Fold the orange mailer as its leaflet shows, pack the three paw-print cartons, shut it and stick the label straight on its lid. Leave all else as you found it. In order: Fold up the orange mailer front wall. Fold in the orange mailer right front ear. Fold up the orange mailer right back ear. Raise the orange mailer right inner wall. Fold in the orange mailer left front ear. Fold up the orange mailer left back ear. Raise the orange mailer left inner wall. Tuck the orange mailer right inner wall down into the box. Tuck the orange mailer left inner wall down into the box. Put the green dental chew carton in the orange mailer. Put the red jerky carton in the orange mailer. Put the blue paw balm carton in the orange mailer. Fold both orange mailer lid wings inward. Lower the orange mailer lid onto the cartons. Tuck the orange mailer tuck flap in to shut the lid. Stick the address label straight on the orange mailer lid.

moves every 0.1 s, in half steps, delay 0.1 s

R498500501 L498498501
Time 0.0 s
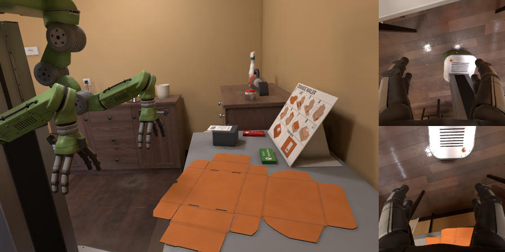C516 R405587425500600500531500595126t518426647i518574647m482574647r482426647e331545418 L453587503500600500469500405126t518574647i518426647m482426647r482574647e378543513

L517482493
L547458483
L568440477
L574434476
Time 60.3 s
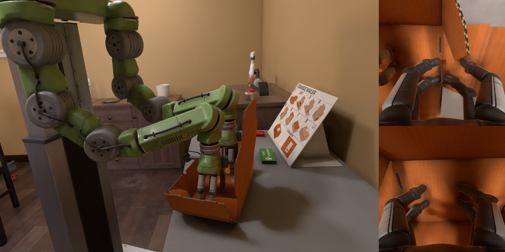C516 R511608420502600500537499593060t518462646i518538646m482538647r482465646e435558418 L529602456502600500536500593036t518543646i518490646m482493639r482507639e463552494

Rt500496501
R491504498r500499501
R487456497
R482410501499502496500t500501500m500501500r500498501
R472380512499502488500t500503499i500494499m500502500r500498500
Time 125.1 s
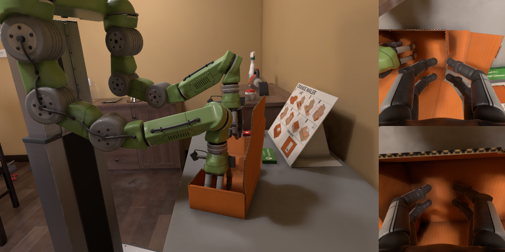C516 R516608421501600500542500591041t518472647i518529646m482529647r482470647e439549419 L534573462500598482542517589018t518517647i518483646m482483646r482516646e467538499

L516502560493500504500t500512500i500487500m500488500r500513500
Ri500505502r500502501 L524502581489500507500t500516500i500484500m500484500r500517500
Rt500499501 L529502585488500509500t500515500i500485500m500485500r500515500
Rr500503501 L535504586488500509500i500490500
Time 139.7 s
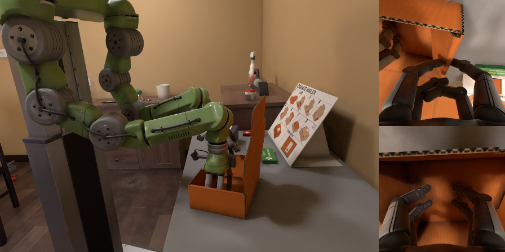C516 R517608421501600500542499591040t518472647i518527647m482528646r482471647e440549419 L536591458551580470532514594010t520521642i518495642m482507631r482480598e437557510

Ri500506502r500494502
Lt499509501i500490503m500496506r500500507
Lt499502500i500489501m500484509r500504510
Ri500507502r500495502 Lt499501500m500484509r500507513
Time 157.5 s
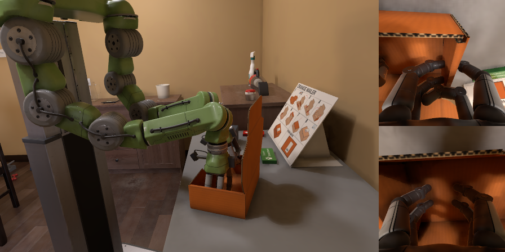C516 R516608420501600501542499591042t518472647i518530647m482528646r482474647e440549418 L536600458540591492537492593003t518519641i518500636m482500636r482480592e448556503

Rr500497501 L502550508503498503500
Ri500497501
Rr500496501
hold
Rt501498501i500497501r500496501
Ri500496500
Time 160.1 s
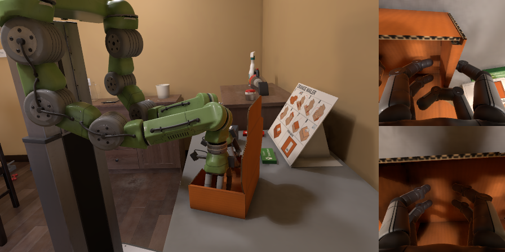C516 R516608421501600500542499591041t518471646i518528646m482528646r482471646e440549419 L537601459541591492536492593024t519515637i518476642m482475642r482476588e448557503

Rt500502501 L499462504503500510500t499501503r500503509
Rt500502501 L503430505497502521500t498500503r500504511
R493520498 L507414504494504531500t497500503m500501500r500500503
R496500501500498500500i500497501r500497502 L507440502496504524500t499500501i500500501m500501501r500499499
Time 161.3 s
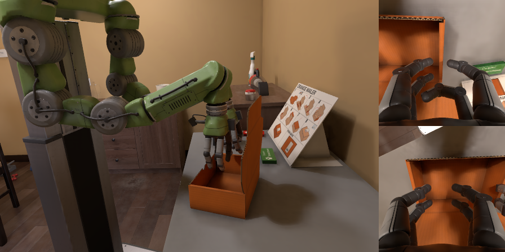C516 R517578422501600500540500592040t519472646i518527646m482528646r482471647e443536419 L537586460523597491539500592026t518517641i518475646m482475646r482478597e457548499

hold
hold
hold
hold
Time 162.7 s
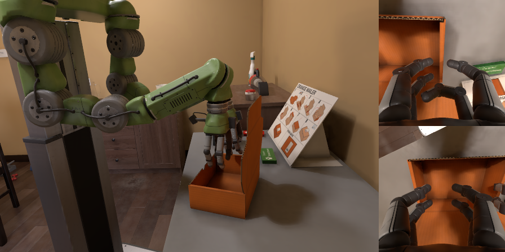C516 R517578422500600500540500592040t519472646i518527646m482528646r482471647e443536419 L537586460523597491539500592026t518517641i518475646m482475647r482478597e457548499

R427502406504500491500t500491501i500510501m500509501r500491500 L592470579512590513500r500559543
R428502403504500491500t500493500i500507500 L592486581513592511500t500515501m500492499r500553522
R429502405504500493500m500503500 L592496581515592508500r500524503
R429500405502500493500t500499500 L592502581516592504500
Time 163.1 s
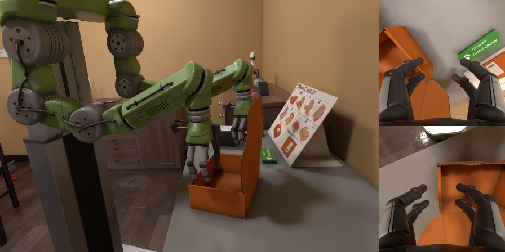C516 R505578405507600503539495592058t519463647i518537647m482537647r482463647e428541414 L554581474507599489584500555074t519544647i518455647m482455647r482535646e477540500

R429500405502500491500e444500490 L587522578516592500500t500501500e555480506
R432500410502500491500 L577540570518586497500
R454500444 L547532543514554498500
R481500476 L517510516
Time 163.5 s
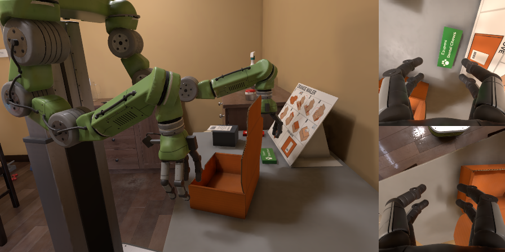C516 R491579386513599506539489592060t519462647i518538646m482538646r482463647e415542412 L572586491499600498600500492076t519546647i518454647m482453646r482546646e496533502

hold
hold
L498500499499500498500
R498498501
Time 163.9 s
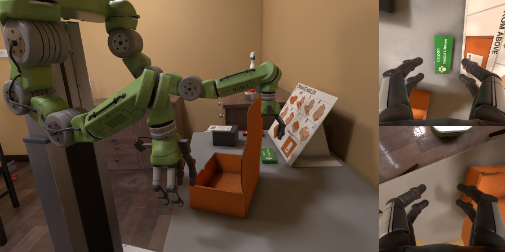C516 R489579383514599506538489592060t519462647i518538646m482538646r482462647e414542411 L574587493500600500599500484076t519546647i518454647m482453646r482546646e498533503

hold
hold
hold
L502552499t500499500i500501500m500502500r500499500
L506598500t500492499i500512499m500513499r500487499
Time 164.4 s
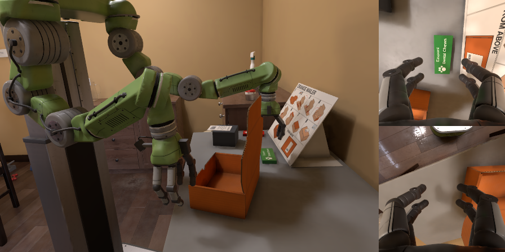C516 R489579383513599505539490592060t519462647i518538646m482538646r482462647e414542411 L574587493500600500599500483076t519546647i518454647m482453646r482546646e498533503

L502598501t500498499i500502499m500503500r500497500
L502564501t500493500i500509500m500510500r500490500
L498542501t500501500i500496500m500496500r500504500
L496524501m500497500r500504500
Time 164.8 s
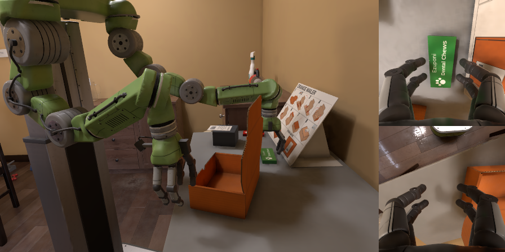C516 R489579383513599505539490592060t519462647i518538646m482538646r482462647e415542411 L576605493500600500599500483065t519542646i518460646m482460646r482539646e499537503

L496510501t500503500
Li500498500
R498500501
hold
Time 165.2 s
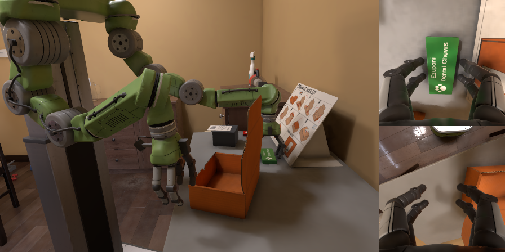C516 R489579383513599505539490592060t519462647i518538646m482538646r482462647e414542411 L575608493500600500599500483069t519543646i518457646m482458646r482543646e499538503

hold
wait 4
Lt500494500i500506500m500506500r500494500
Lt500489500i500511500m500511500r500488500
Lt500488500i500512500m500512500r500488500
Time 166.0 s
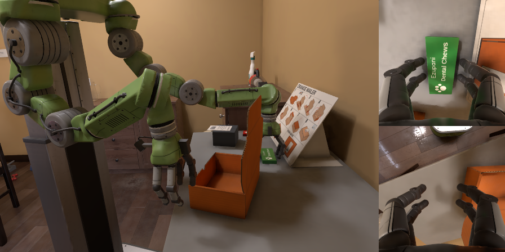C516 R489579383513599505539490592060t519462647i518538646m482538646r482462647e414542411 L575608493501600500599500483064t519540646i518460646m482460646r482540646e499538503

Lt500499500i500502500m500502500r500499500
Lt500490498i500515497m500516497r500485497
Lt500476492i500535488m500535488r500466488
Lt500463485i500549476m500549476r500450476
Lm500549476
Li500548477
hold
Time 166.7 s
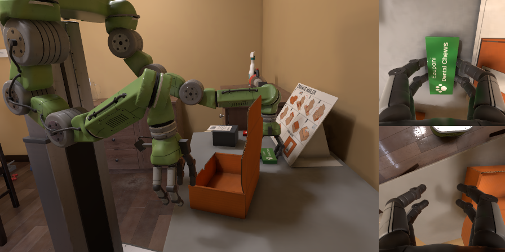C516 R489579383513599505539490592060t519462647i518538646m482538646r482462647e414542411 L575608493501600500599500483048t519531646i518467646m482468646r482532646e499538503

Lr500453477
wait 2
L498470499
Re502498499 L494440500e496500499
L476416502500492500500e480506503
L450406507500480500500e466514503
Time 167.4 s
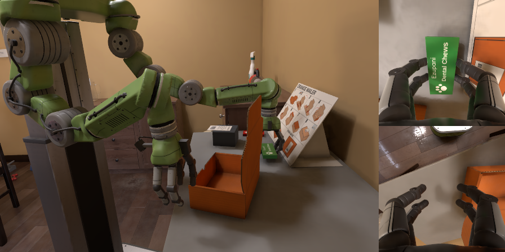C516 R489579383513599505539490592060t519462647i518538646m482538646r482462647e414541412 L574599493501600500599499485048t519531646i518467646m482468646r482532646e496539503

L415400506500462500500
Re505508497 L388412499499448502500e459512503
L389442472499446504500
L406476442501450502500
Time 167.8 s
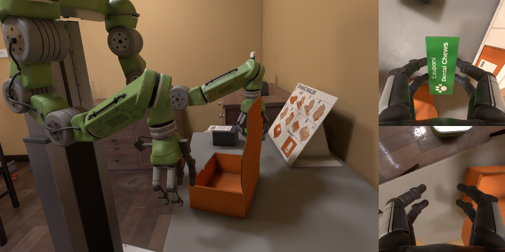C516 R488579383513599505539490592060t519462647i518538646m482538646r482462647e414541412 L557582493502600500599498513048t519531646i518467646m482468646r482532646e485543504

L412498410501452504500
L412500389499452504500
L409500386499450504500
L408500390499452502500
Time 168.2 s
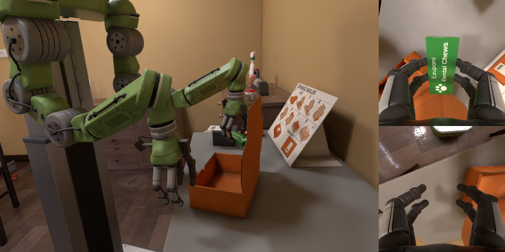C516 R489579383513599505539490592060t519462647i518538646m482538646r482462647e415542411 L539581474502600501589498546048t519531646i518468646m482468646r482532646e470543499

L418502389499452502500
L433502383499452502500
L450506377499452502500
L461510372498452501500
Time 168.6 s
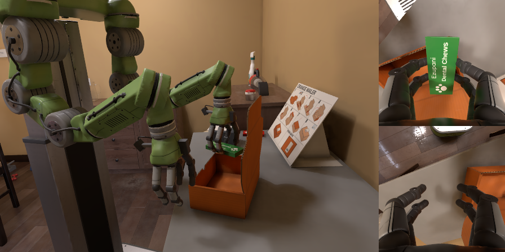C516 R488579383513599505539490592060t519462647i518538646m482538646r482462647e415542411 L523581447501600501565498576048t519531646i518468646m482468646r482532646e462539491

L474514364496452501500
L484514370496456501500
L492508415498472499500
L496502468498488499500
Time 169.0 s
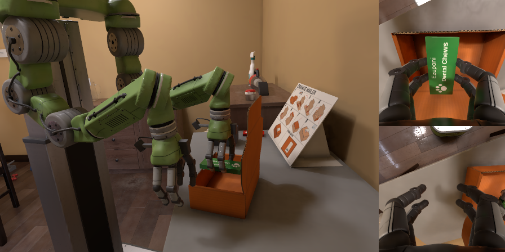C516 R489579382513599505539490592060t519462647i518538646m482538646r482462647e415542411 L519584424500600501542499591048t519531646i518467646m482468646r482532646e466535480

hold
hold
L499498502
hold
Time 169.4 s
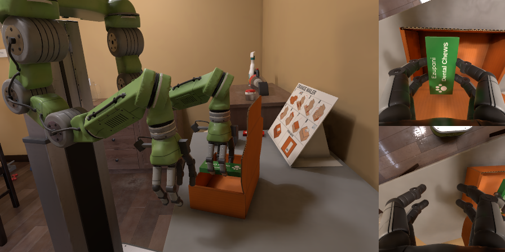C516 R488579383514599505539490592060t519462647i518538646m482538646r482462647e414542411 L519584423501600500539499592048t519531646i518468646m482468646r482532646e466535478

hold
hold
hold
hold
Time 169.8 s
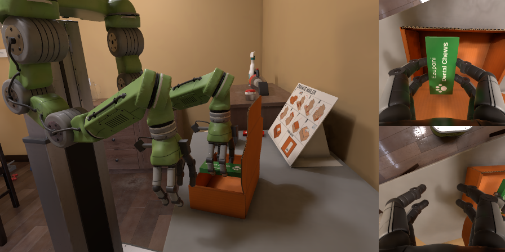C516 R489579382513599506539490592060t519462647i518538646m482538646r482462647e415542411 L519585422501600500539499592048t519531646i518468646m482468646r482532646e466535478

hold
hold
L499500502
L499500504
hold
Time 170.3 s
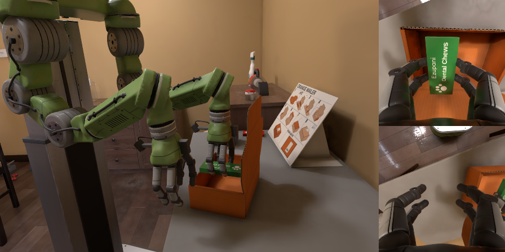C516 R489579382513599505539490592060t519462647i518538646m482538646r482462647e415542411 L519585422501600500539499592048t519531646i518468646m482468646r482532646e466535478

hold
hold
L510526497
L521554492500498500500
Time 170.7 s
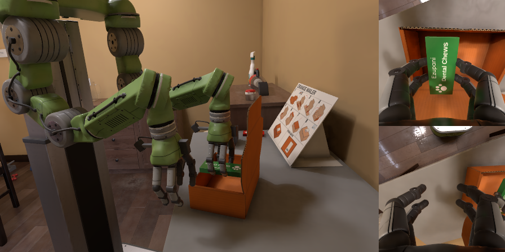C516 R489579382513599505539490592060t519462647i518538646m482538646r482462647e415542411 L519585422501600500539500592048t519531646i518467646m482468646r482532646e466535478

L517576495
L506580498
L499570502
L499550502
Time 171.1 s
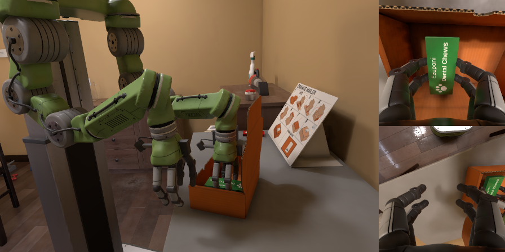C516 R489579382513599506539490592060t519462647i518538646m482538646r482462647e415542411 L522602421500600501538499592048t519531646i518468646m482468646r482532646e468540476

L499534502
L499520502
L499508502
hold
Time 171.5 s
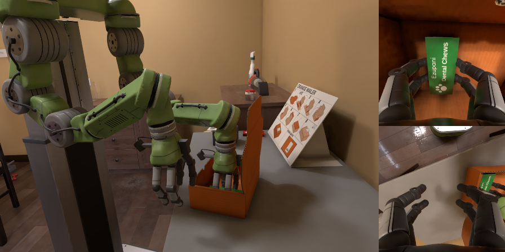C516 R489579382514599505539490592060t519462647i518538646m482538646r482462647e415542411 L522608421500600501538499592048t519531646i518468646m482468646r482532646e468542477

hold
L499500502t500474491i500538485m500539484r500462485
Lt500491498i500514497m500514497r500486497
Lt500501500i500500501m500500501r500500501
Lt500501500i500499500m500499500r500501500
Lt500501500i500498500m500498500r500501500
Lt500501500i500498500m500498500r500501500
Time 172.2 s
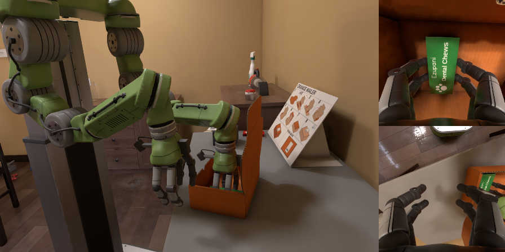C516 R489579383513599505539490592060t519462647i518538646m482538646r482462647e415542411 L522608422500600500538500592053t519535646i518465646m482465646r482535646e468542477

Lt500504500i500495500m500495500r500504500
Lt500505500i500495500m500495500r500505500
Li500494500m500494500r500504500
hold
Lt500500501i500496501m500496501
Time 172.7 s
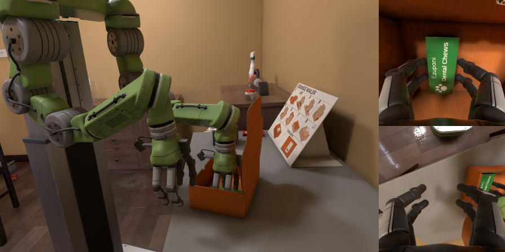C516 R489579383513599505539490592060t519462647i518538646m482538646r482462647e415542411 L522608422500600500538500592061t519539646i518462646m482462646r482539646e468542477

hold
L498494501
L498472501
L500438500i500501500m500501500
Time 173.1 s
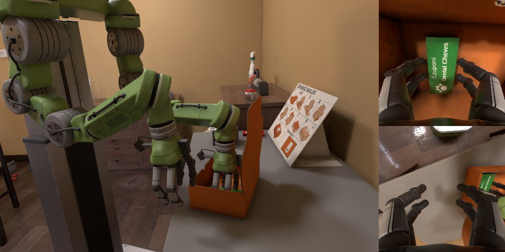C516 R489579382513599506539490592060t519462647i518538646m482538646r482462647e415542411 L522606422500600500538500592065t519539647i518458647m482458647r482539646e468542477

L498394501i500502500m500502500
L497372503
L499408502
L501462502i500501500
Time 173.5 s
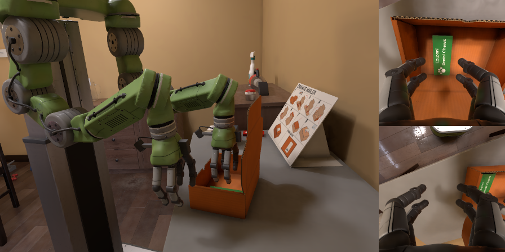C516 R488579383514599506539490592060t519462647i518538646m482538646r482462647e415542411 L522585421501600500538500592063t519539647i518460647m482460647r482539646e468534477

hold
hold
Le499488502 B500501499
L497498503 B499509495
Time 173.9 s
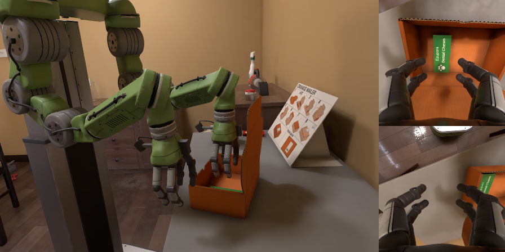C516 R489579382513599506539490592060t519462647i518538646m482538646r482462647e415542411 L522584421501600500538499592063t519539647i518460647m482460647r482539646e469533476

B498522488
B497532483
B497530484
B498518491
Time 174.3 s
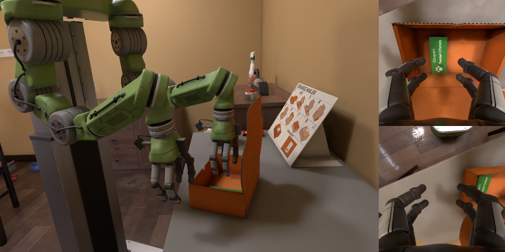C516 R488578390514599505542490590060t519462647i518538646m482538646r482462647e415542421 L523584427500600500542500591063t519539647i518460647m482460647r482539646e471532484

hold
hold
hold
hold
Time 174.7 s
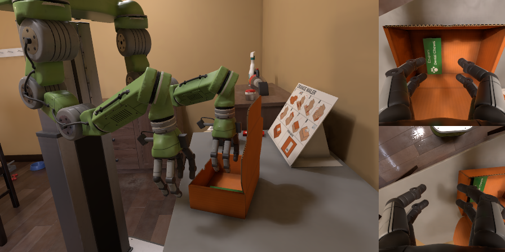C516 R488579389514599505543489590060t519462647i518538646m482538646r482462647e415542422 L523584427500600501543499590063t519539647i518460647m482460647r482539646e472532484

hold
hold
hold
hold
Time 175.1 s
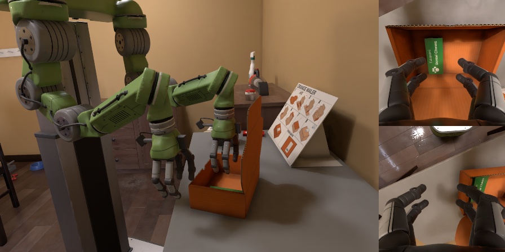C516 R488578391514599505543490590060t519462647i518538646m482538646r482462647e415542422 L523584428500600500543500590063t519539647i518460647m482460647r482539646e472532485

hold
hold
L517492549500498500500t500505500i500496500m500496500r500504501
L538486602500496500500t500507500i500494500m500494500r500507501
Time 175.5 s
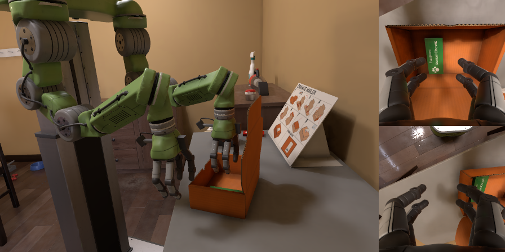C516 R488579390514599505543490590060t519462647i518538646m482538646r482462647e415542422 L523584428500600500543499590063t519539647i518460647m482460647r482539646e472532485

L546484626r500506500
L546486626500496500500
L546490624500496500500
L545494622502496499500
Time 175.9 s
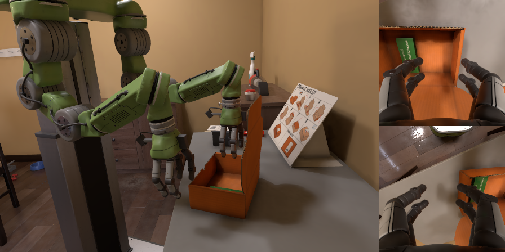C516 R488579391514599505543490590060t519462647i518538646m482538646r482462647e415542422 L534581456500600499540501592075t519546647i518455647m482455647r482546647e471534499

L547498620502496499500
L547500620502494499500e513508540
Re502500499 L546498624e518510537
Re502498499 L546498624502496499500e522508536
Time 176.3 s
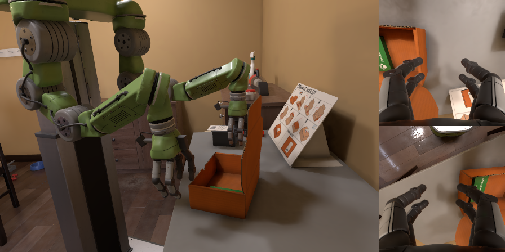C516 R488579390514599505543490590060t519462647i518538646m482538646r482462647e415542422 L543581478500600499537500593075t519546647i518455647m482454647r482546647e473535506

L545498622502496499500
L545498622502494499500
L545498622
L545498620502496499500
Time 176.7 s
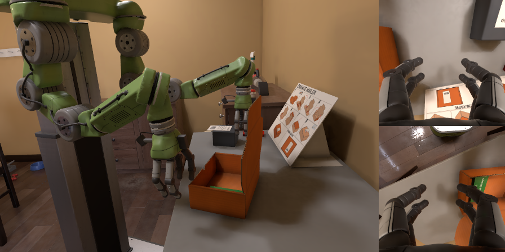C516 R488579390514599505543490590060t519462647i518538646m482538646r482462647e415542422 L553581504500600499534501594075t519546647i518455647m482454647r482546647e477536514

L545498622502496499500
L547498622502494499500
L547500620
L545504620501496498500
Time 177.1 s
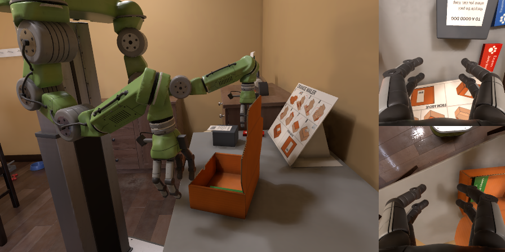C516 R488579390514599505543490590060t519462647i518538646m482538646r482462647e415542422 L564581532499600499531501595075t519546647i518455647m482454647r482546647e489533525

L544510619501496498500
L544516619501494498500
L546522618
L542524611503496497500
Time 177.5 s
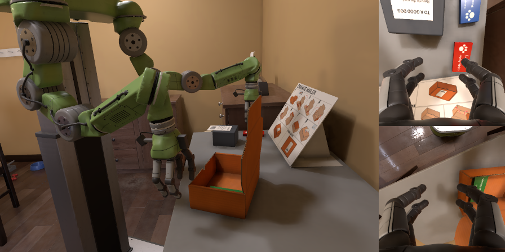C516 R488579390514599505543490590060t519462647i518538646m482538646r482462647e415542422 L573585557499600499528502596075t519546647i518454647m482454647r482546647e500529537

L525514570
L509504527
hold
L497496495
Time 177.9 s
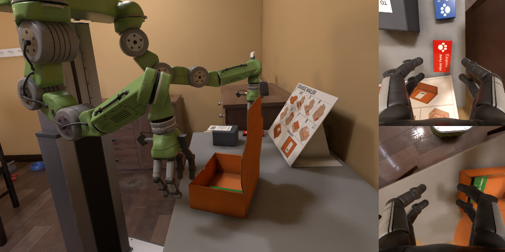C516 R488579391514599505543490590060t519462647i518538646m482538646r482462647e415542422 L577587567499600500527500596075t519546647i518454647m482454647r482546647e504526542

hold
hold
hold
L504550501t500498500i500503500m500502500r500497500
